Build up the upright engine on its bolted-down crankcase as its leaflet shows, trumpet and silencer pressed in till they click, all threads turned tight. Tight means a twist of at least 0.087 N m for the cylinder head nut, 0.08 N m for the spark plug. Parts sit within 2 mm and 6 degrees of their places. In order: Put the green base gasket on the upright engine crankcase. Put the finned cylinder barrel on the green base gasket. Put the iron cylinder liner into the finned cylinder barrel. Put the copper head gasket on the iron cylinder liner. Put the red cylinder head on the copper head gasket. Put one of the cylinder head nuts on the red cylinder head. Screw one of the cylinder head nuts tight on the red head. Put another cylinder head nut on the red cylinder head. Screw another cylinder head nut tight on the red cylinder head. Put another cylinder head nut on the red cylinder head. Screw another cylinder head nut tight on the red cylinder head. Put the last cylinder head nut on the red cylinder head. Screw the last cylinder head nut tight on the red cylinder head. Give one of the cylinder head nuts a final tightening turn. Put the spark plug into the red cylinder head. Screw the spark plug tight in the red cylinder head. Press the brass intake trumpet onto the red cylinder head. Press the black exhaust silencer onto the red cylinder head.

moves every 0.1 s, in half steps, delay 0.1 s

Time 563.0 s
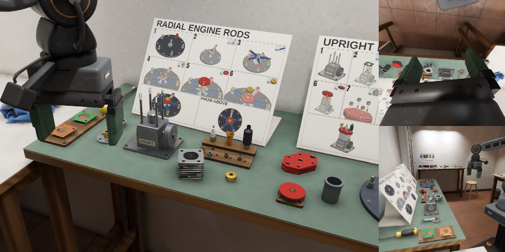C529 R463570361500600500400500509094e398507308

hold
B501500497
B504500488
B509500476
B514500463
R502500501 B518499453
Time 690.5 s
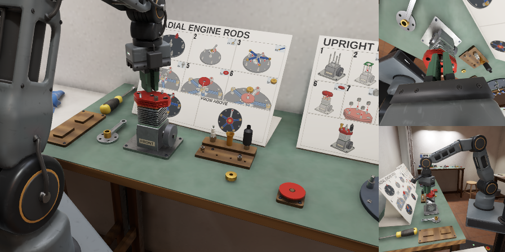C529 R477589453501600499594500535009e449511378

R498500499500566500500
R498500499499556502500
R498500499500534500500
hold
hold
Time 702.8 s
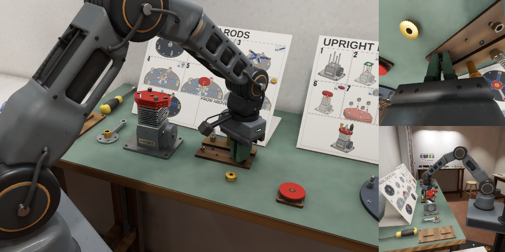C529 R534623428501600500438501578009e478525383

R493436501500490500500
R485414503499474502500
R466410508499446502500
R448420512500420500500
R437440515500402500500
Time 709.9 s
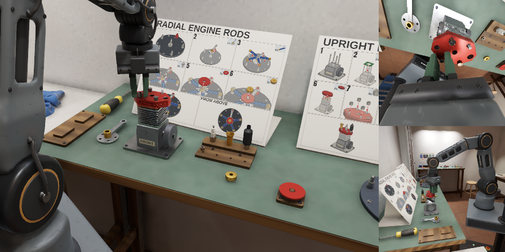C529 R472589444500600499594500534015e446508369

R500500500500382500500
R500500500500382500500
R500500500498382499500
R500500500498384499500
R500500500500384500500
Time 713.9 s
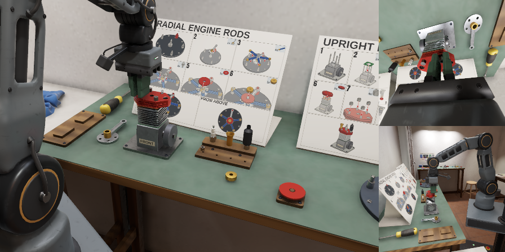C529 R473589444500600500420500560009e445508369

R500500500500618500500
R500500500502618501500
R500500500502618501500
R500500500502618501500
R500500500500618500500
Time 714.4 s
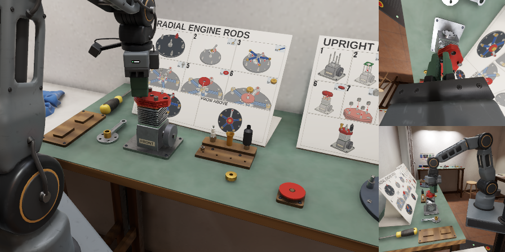C529 R473589444501600500516500599009e446508369

R500500500500618500500
R500500500502618501497
R500500500502618501500
R500500500500616500500
R500500500500608500500
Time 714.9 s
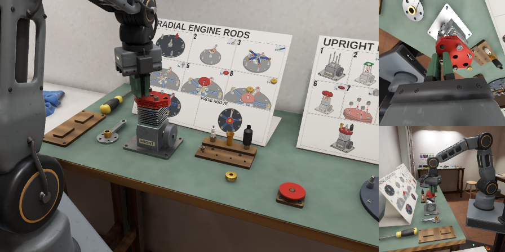C529 R473589444500600499591500541009e446508370

R500500500501570498497
hold
R500500500500504500500
hold
hold
hold
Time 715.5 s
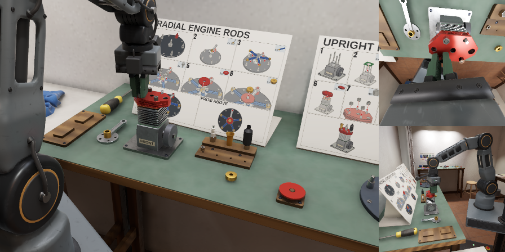C529 R473589444500600500599500490009e446508370

R500500500500500500510
R500500500500500500506
hold
hold
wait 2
R500498500500474500500
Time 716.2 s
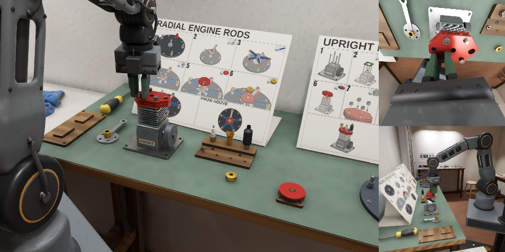C529 R473589444500600500599500490015e446508370

R500498500500428500500
R500500500500394500500
R500500500498384499500
R500500500498382499500
R500500500500382500500
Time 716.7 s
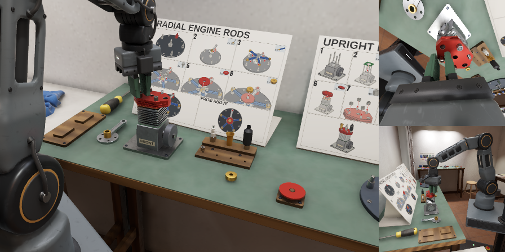C529 R472589444501600499570500571015e446508370

R503500499500382500500
R503500499500382500500
R500500500498384499500
R500500500498382499500
R500500500500382500500
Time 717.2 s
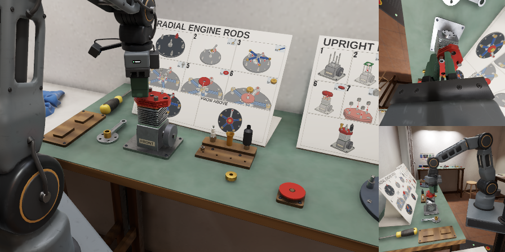C529 R473589444501600500480500598015e446508369

R500500500499382502500
R500500500498382499500
R500500500498384499500
R500500500500382500500
R500500500500382500500
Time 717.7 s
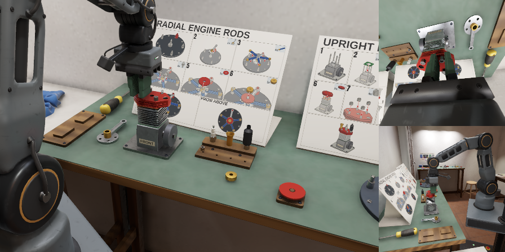C529 R473589444500600500402500517015e446508369

R500500500498382499500
R500500500498384499500
R500500500500384500500
R500500500500382500500
R500498500500382500500
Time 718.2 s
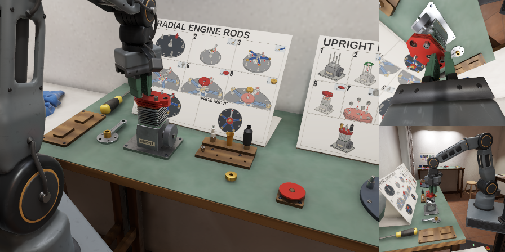C529 R473589444500600501431501428015e446508369

R500500500498382499500
R501500498498382499500
R500500500500382500500
R500500500500408500494
R500500500500456500500
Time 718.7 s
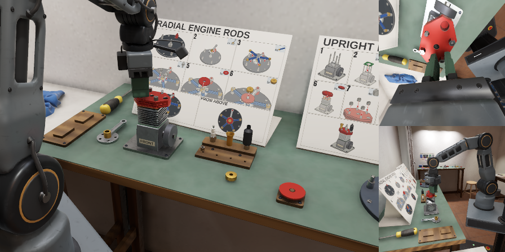C529 R473589444500600500531500405015e446508369

R500500500500488500494
R500500500500500500500
R500500500500502500496
hold
R500500500500500500500
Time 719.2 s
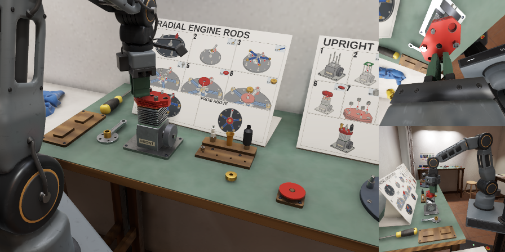C529 R473589444500600500541500409009e446508369

R500500500500500500497
R500500500500526500497
R500500500500572500497
R500500500500606500497
R500500500502616501497
R500500500502618501497
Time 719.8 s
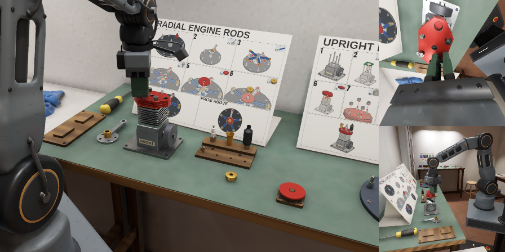C529 R473589444500600500497500400009e446508369

R500500500500618500500
R500500500500618500497
R500500500500618500500
R500500500502616501500
R500500500503616499500
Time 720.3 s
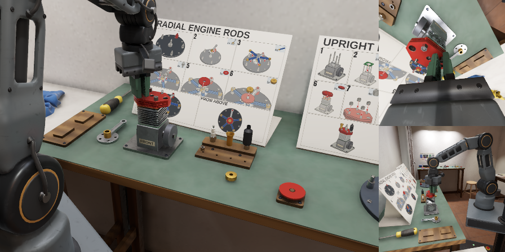C529 R473589444500600500406500467009e446508369

R500500500501618498500
R502500501500618500500
R502500501500618500497
R502500501500616500497
R502500501502618501497
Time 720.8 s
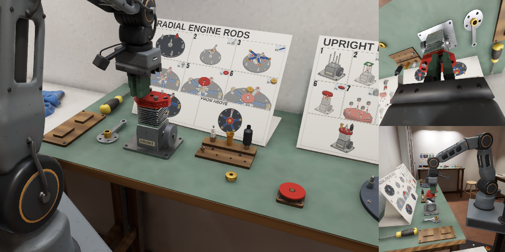C529 R472589444500600500427501568009e446508369

R502500501503618499497
R502500501501618498500
R502500501500618500500
R502500501500618500500
R500500500500618500500
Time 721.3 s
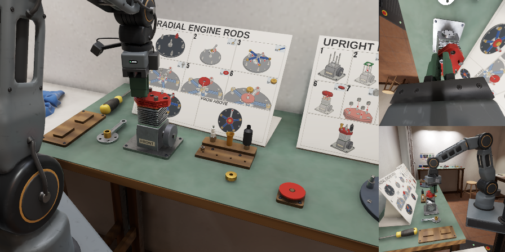C529 R472589444500600499527500596009e446508370

R500500500500618500500
R500500500501616498500
R500500500503616499500
R500500500502618501500
R500500500500592500500
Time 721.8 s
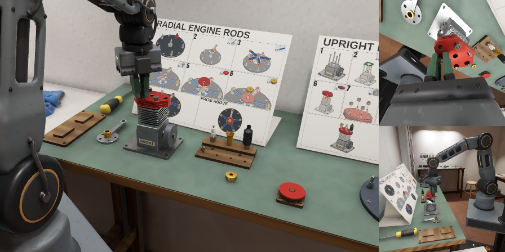C529 R473589444500600500598500521009e446508370

R500500500500546500500
hold
hold
R500500500500500500510
R500500500500500500506
hold
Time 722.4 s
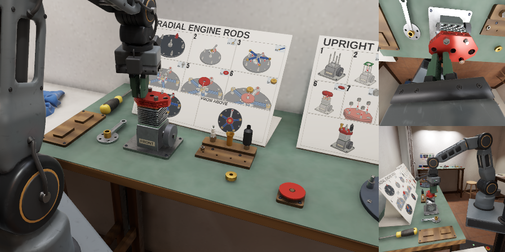C529 R473589444500600499599500490009e446508370

hold
R500500500500492500500
R501500498500452500500
R501500498500408500500
R500498500500386500500
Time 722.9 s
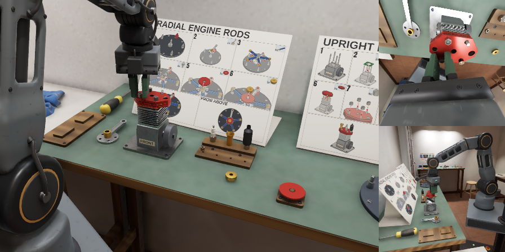C529 R473589444500600500600500504015e446508370

R500498500498384499500
R500500500498382499500
R500500500500382500500
R500500500500382500500
R500500500500384500500
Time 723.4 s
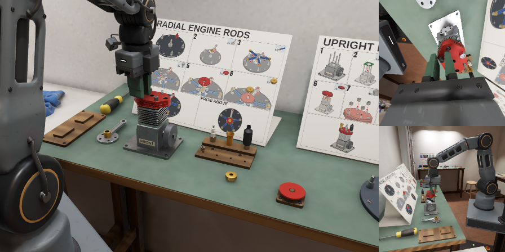C529 R472589444501600500534500594015e446508369

R500500500498382499500
R502500501498382499500
R500500500500382500500
R500500500499384502500
R501500498498382499500
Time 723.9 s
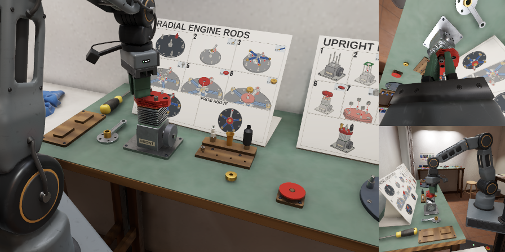C529 R473589444501600500441500580015e446508369

R500500500498382499500
R500500500500382500500
R500500500500384500500
R500500500500384500500
R500500500498382499500
